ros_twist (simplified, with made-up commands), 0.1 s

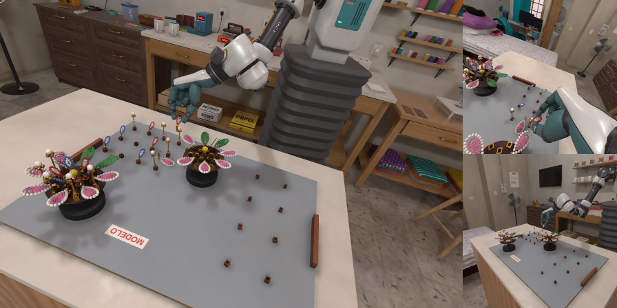R 464 -486 154, 33 -13 -94, -27 -96 4, 5, tips 15 33 124, 15 61 125, 6 43 71, -10 40 63, -21 39 57. Base. Camera 1015 -361 475, -80 5 -60, -7 98 16

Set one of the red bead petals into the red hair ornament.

twist: {linear: {x: 0.057, y: 0.194, z: -0.030}, angular: {x: 0.00, y: 0.00, z: 0.00}}
gripper: {position: 0.000}
thumb: {thumb_x: 0.000, thumb_y: 0.000, thumb_z: 0.000}
index: {index_x: 0.000, index_y: 0.000, index_z: 0.000}
middle: {middle_x: 0.000, middle_y: 0.000, middle_z: 0.000}
ring: {ring_x: 0.000, ring_y: 0.000, ring_z: 0.000}
little: {little_x: 0.000, little_y: 0.000, little_z: 0.000}
cmd_vel: {linear: {x: 0.000, y: 0.000}, angular: {z: 0.00}}
